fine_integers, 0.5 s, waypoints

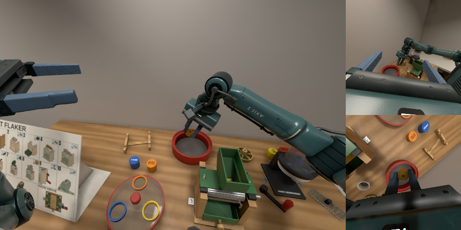R 498 -2 1109, 13 30 -94, 37 87 33, 26. L 328 232 1353, 55 -83 -7, -83 -54 -12, 110. Base. Camera 117 12 1435, 82 11 -56, 14 -99 0
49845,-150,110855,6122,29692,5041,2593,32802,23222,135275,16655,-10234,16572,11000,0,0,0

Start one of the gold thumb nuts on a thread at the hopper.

38847,-2850,112353,1374,31222,1654,0,32792,23224,135279,16660,-10234,16576,11000,1,3,0
